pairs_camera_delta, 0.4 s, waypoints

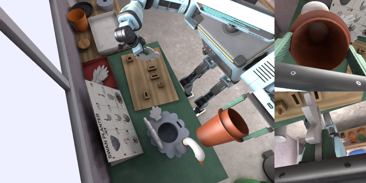R 52 -229 952, 56 22 80, -24 -88 41, 9. L 333 102 551, -67 55 49, -39 -83 40, 100. Base. Camera 992, -5 -41 -91

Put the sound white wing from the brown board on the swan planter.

R: position x=+47 y=+89 z=-83 rotation rx=+1.2 ry=+9.9 rz=+21.6 grip=-9 | L: position x=+0 y=-1 z=+0 rotation rx=+0.0 ry=-0.1 rz=+0.1 grip=-10 | base forward=+0 left=+0 turn_left=+0.0
